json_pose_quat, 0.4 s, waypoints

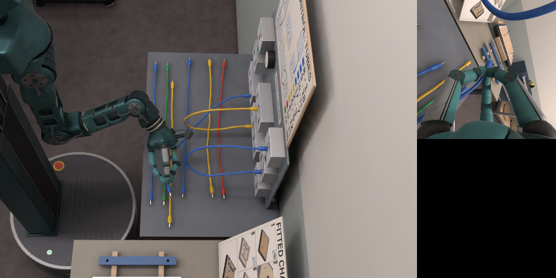R 406 -156 945, 14 -93 -34, -80 -31 51, 0, tips 0 -9 152, 2 1 151, -7 4 153. Base. Camera 426 -769 2428, 7 45 -89, 100 -3 6
{"arm": {"position": [0.406, -0.156, 0.945], "rotation": [0.483, 0.746, -0.336, 0.311], "gripper": 0.000, "thumb": [0.000, -0.009, 0.152], "index": [0.002, 0.001, 0.151], "middle": [-0.007, 0.004, 0.153]}, "base": [0.000, 0.000, 0.000]}

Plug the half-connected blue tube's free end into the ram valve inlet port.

{"arm": {"position": [0.365, -0.075, 1.010], "rotation": [0.559, 0.713, -0.248, 0.343], "gripper": 0.046, "thumb": [0.000, 0.022, 0.129], "index": [-0.032, -0.019, 0.114], "middle": [0.030, -0.018, 0.114]}}
